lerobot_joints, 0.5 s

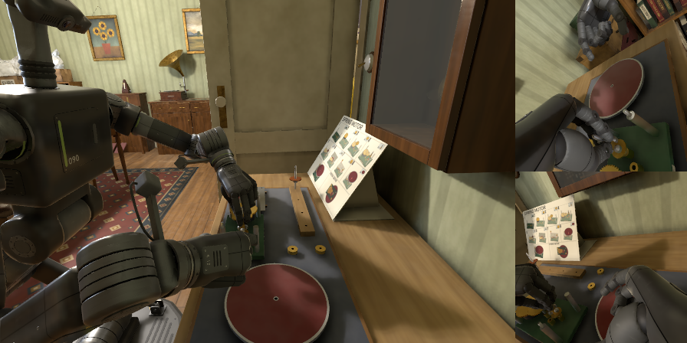R joints 27 31 11 102 81 -83 22, 496 -242 146, -11 81 -57, 99 14 0, 47, tips 15 4 124, 16 89 125, 6 44 74, -10 40 66, -22 39 60. L joints 65 19 -63 103 46 -64 10, 505 -70 97, 20 -9 -98, -48 86 -18, 0, tips 16 -41 123, 24 -53 125, 7 -52 125, -10 -43 56, -22 -41 51. Torso joints 202. Base. Camera 568 -627 431, -3 94 -35, 100 2 -3
{"right_j1.pos": 26.5, "right_j2.pos": 31.2, "right_j3.pos": 10.9, "right_j4.pos": 102.0, "right_j5.pos": 81.1, "right_j6.pos": -83.2, "right_j7.pos": 21.9, "right_grip.pos": 49, "right_thumb_x.pos": 15.5, "right_thumb_y.pos": 4.5, "right_thumb_z.pos": 124.4, "right_index_x.pos": 15.6, "right_index_y.pos": 89.0, "right_index_z.pos": 125.1, "right_middle_x.pos": 6.2, "right_middle_y.pos": 43.6, "right_middle_z.pos": 74.0, "right_ring_x.pos": -9.9, "right_ring_y.pos": 40.2, "right_ring_z.pos": 66.1, "right_little_x.pos": -21.5, "right_little_y.pos": 39.2, "right_little_z.pos": 59.6, "left_j1.pos": 64.6, "left_j2.pos": 19.2, "left_j3.pos": -63.0, "left_j4.pos": 103.0, "left_j5.pos": 45.9, "left_j6.pos": -63.9, "left_j7.pos": 9.8, "left_grip.pos": 0, "left_thumb_x.pos": 16.1, "left_thumb_y.pos": -41.0, "left_thumb_z.pos": 123.3, "left_index_x.pos": 23.7, "left_index_y.pos": -53.4, "left_index_z.pos": 125.3, "left_middle_x.pos": 6.6, "left_middle_y.pos": -52.5, "left_middle_z.pos": 124.7, "left_ring_x.pos": -10.3, "left_ring_y.pos": -42.8, "left_ring_z.pos": 55.9, "left_little_x.pos": -21.9, "left_little_y.pos": -41.5, "left_little_z.pos": 51.2, "t1.pos": 202.1, "forward.pos": 0.0, "left.pos": 0.0, "turn_left.pos": 0.0}

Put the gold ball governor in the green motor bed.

{"right_j1.pos": 26.5, "right_j2.pos": 31.2, "right_j3.pos": 10.9, "right_j4.pos": 102.0, "right_j5.pos": 81.1, "right_j6.pos": -83.2, "right_j7.pos": 21.9, "right_grip.pos": 49, "right_thumb_x.pos": 15.4, "right_thumb_y.pos": 4.4, "right_thumb_z.pos": 124.4, "right_index_x.pos": 15.6, "right_index_y.pos": 89.2, "right_index_z.pos": 125.1, "right_middle_x.pos": 6.2, "right_middle_y.pos": 42.8, "right_middle_z.pos": 74.6, "right_ring_x.pos": -9.9, "right_ring_y.pos": 40.3, "right_ring_z.pos": 66.7, "right_little_x.pos": -21.2, "right_little_y.pos": 39.4, "right_little_z.pos": 59.5, "left_j1.pos": 63.7, "left_j2.pos": 19.3, "left_j3.pos": -63.4, "left_j4.pos": 102.3, "left_j5.pos": 45.2, "left_j6.pos": -62.7, "left_j7.pos": 9.3, "left_grip.pos": 0, "left_thumb_x.pos": 15.9, "left_thumb_y.pos": -48.3, "left_thumb_z.pos": 120.6, "left_index_x.pos": 22.2, "left_index_y.pos": -48.1, "left_index_z.pos": 123.3, "left_middle_x.pos": 6.4, "left_middle_y.pos": -48.9, "left_middle_z.pos": 122.8, "left_ring_x.pos": -10.3, "left_ring_y.pos": -42.8, "left_ring_z.pos": 55.4, "left_little_x.pos": -21.4, "left_little_y.pos": -41.1, "left_little_z.pos": 50.9, "t1.pos": 202.2, "forward.pos": 0.0, "left.pos": 0.1, "turn_left.pos": 0.0}
